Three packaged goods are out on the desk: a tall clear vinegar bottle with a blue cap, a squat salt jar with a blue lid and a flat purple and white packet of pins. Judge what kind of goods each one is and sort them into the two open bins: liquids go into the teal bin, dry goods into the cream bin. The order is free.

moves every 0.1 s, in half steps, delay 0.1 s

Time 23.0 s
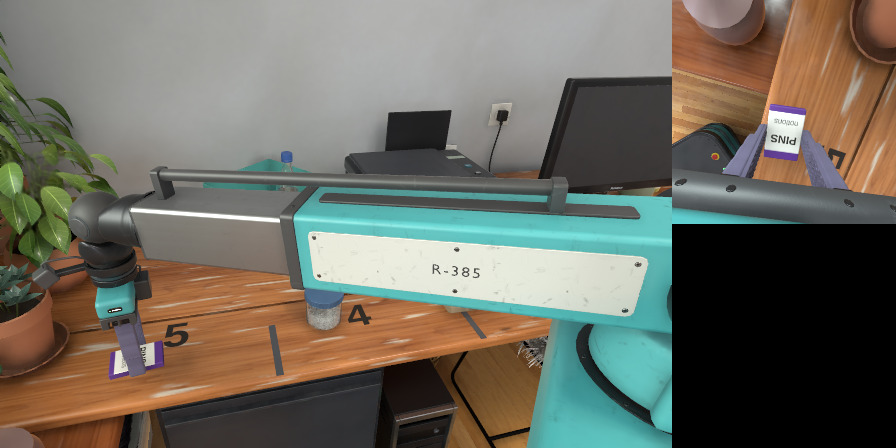C529 R422639375500600500463500593054e446566368

R544470556502510500500
R532482537502508498500
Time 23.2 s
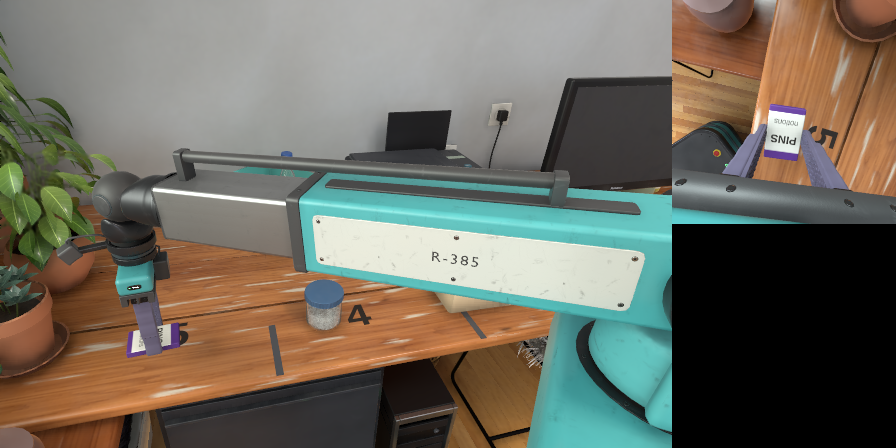C529 R429633384499600500468500595054e451561374

R518492520
R507498509500502500500
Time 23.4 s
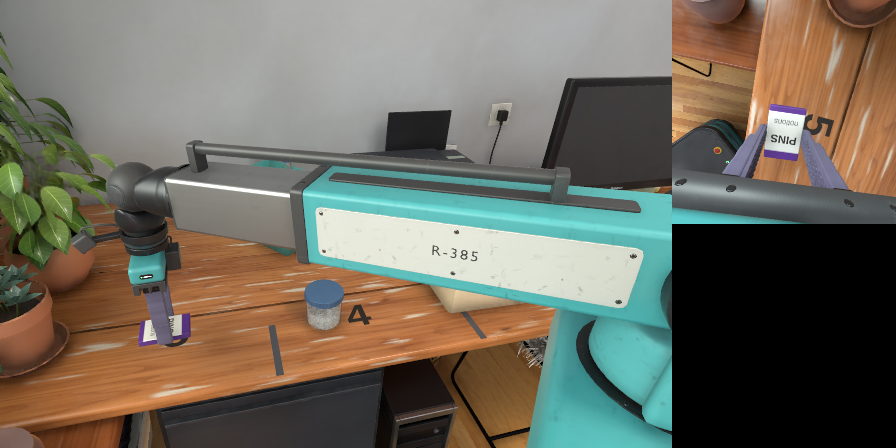C529 R432632387500600500470500595054e455560377

hold
hold
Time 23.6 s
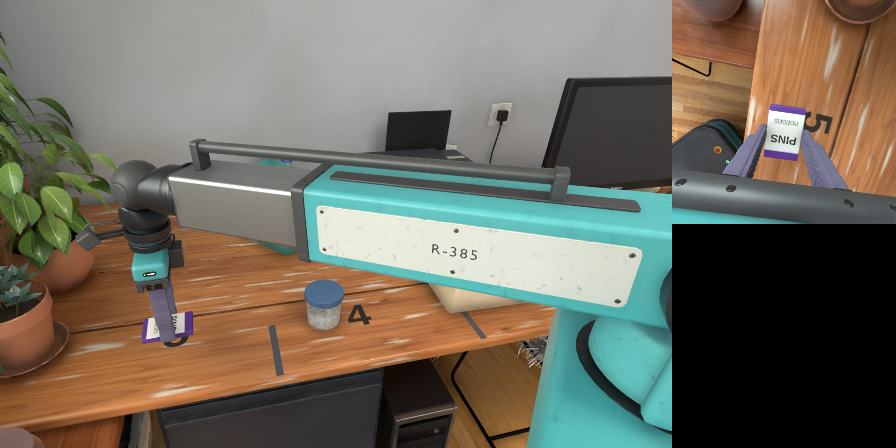C529 R433632388500600500470500596054e456559378

hold
R507496509500502500500
R520490522500506500500
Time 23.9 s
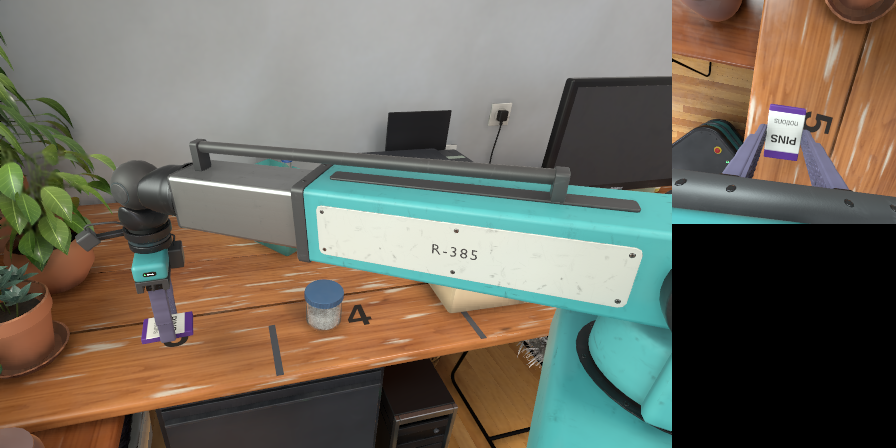C529 R433632388500600500470500596054e456559378

R541484542500512500500
R557480558500516500500
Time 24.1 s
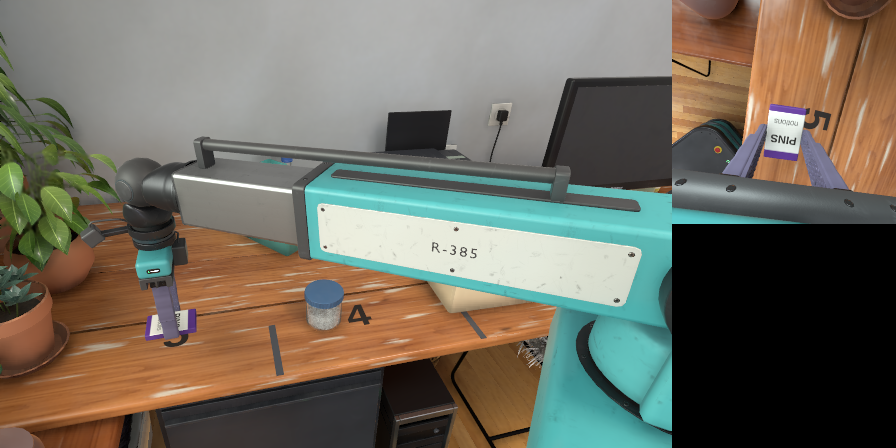C529 R435631390500600500472500596054e457559380

R570480569500520500500
R576480572500522500500
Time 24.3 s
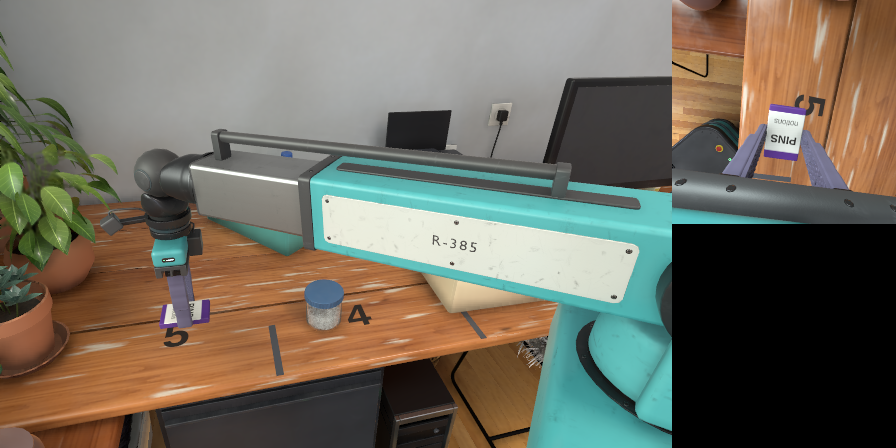C529 R440629396500600500478500598054e463557385

R580482572500524498500
R582484570502526498500
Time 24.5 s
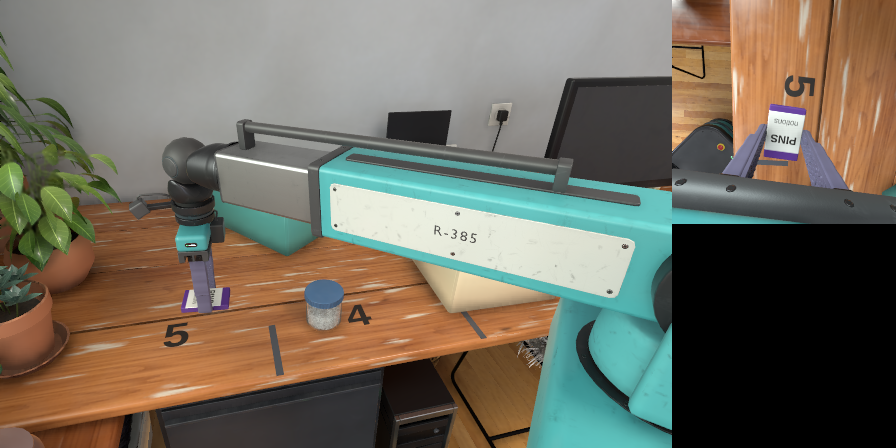C529 R449626404499600500486500599054e470555391

R586486567502526500500
R587486565500526500500
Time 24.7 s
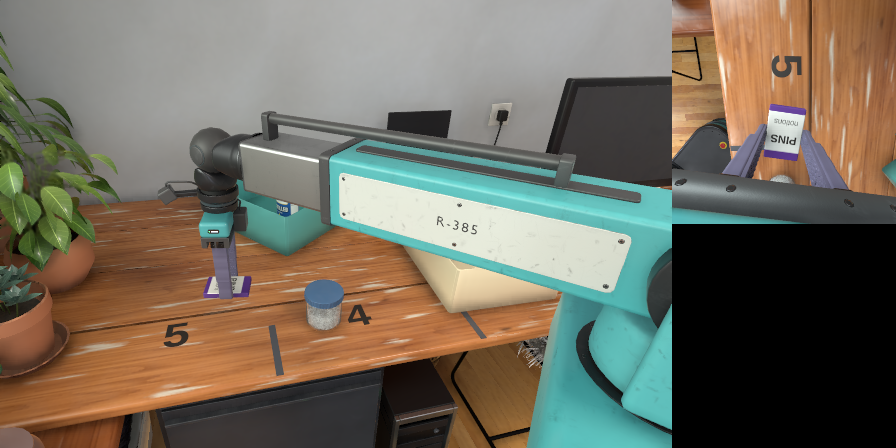C529 R457625411500600500496500600054e478554397

R587486563500528498500
R589488561502530498500
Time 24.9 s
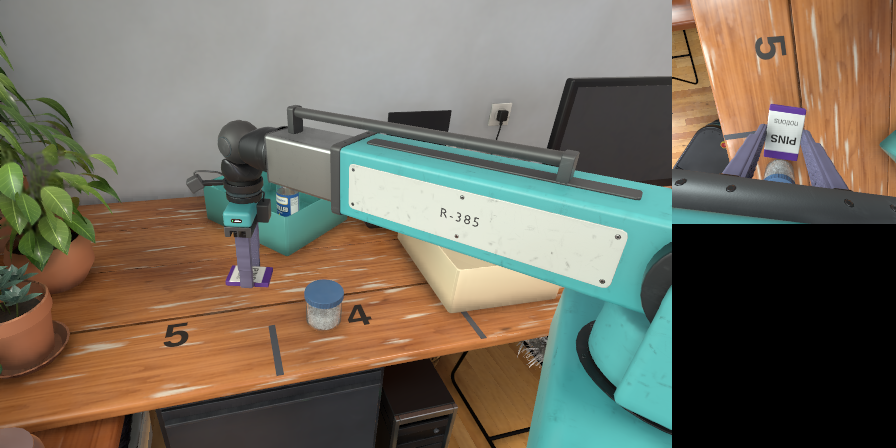C529 R467623418499600500506500600054e487552403

R593488556502530498500
R594488554500530500500
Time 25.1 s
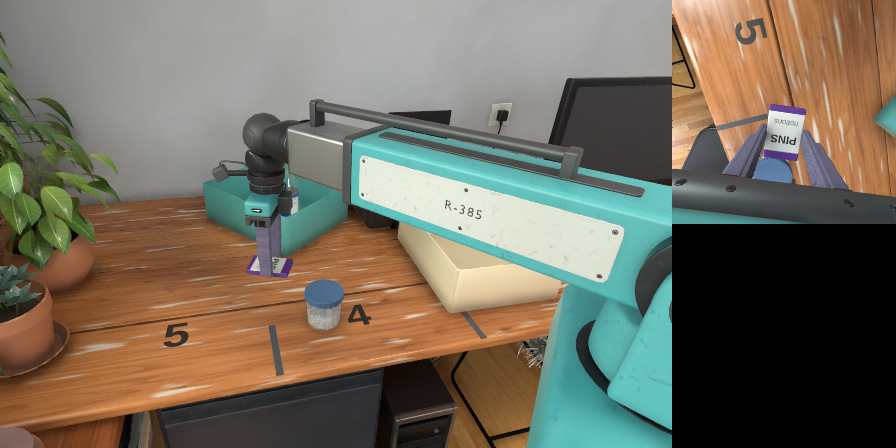C529 R477622425500600500517500599054e495551408

R594488554500530500500
R596488552500532498500
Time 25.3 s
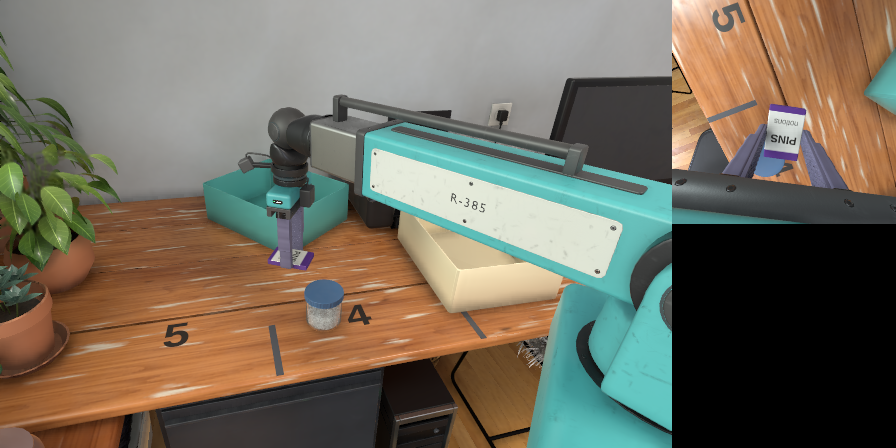C529 R487621431499600500528500596054e504550413

R596486548502532498500
R597486544502532498500
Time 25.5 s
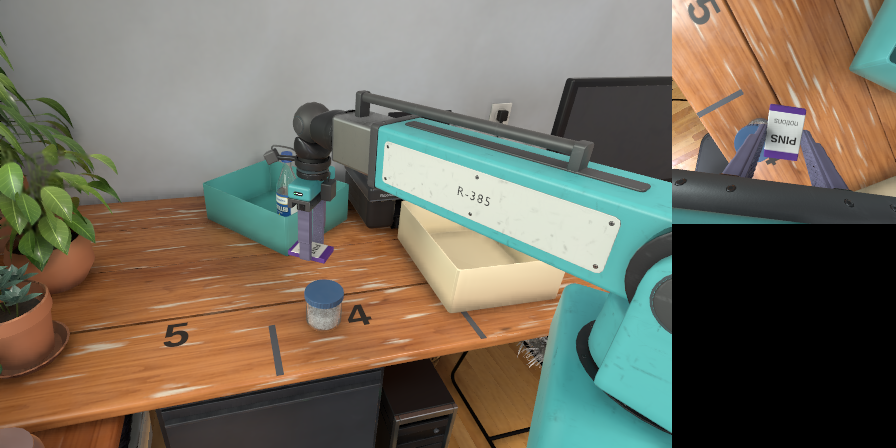C529 R495620435499600500536501593054e513549418

R601488539500532498500
R601488539500532500500
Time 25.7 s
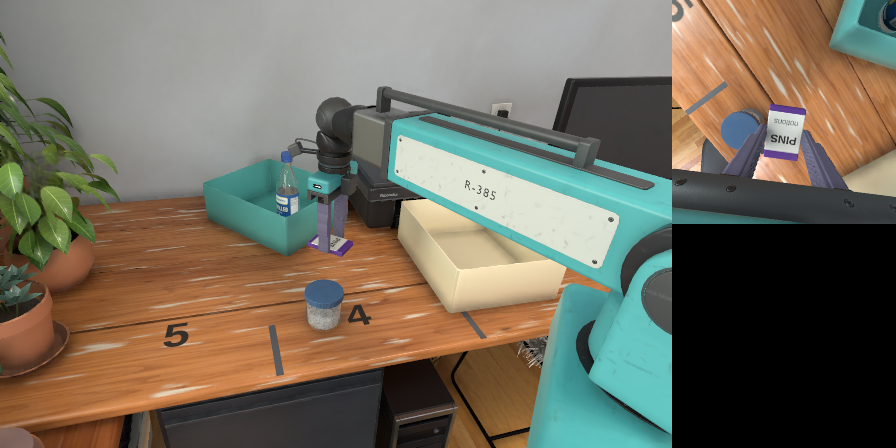C529 R508618442500600500550500587054e522548421

R601488537500532500500
R602488533502532498500
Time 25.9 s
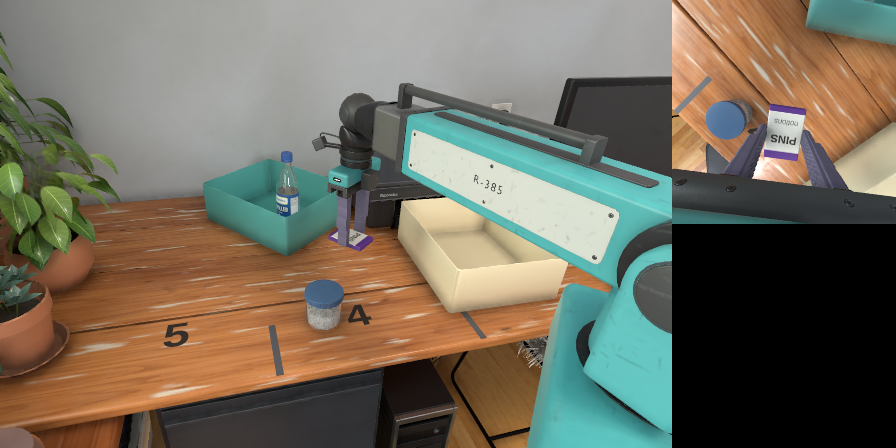C529 R519617446499600500560501580054e531547424

R604488529502530498500
R605486527500530498500
